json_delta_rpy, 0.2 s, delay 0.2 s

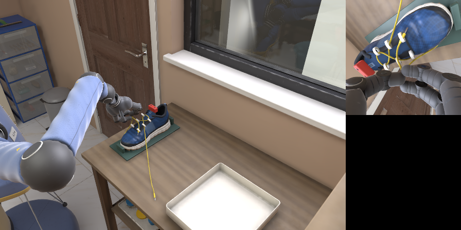R 655 -160 150, 44 40 -80, -89 28 -35, 0, tips 0 -8 158, 15 6 160, -15 5 159. Base. Camera 374 -1256 961, 33 74 -59, 91 -42 -2

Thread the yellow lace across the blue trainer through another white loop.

{"arm": {"position": {"x": 4.6, "y": -2.8, "z": -2.5}}}
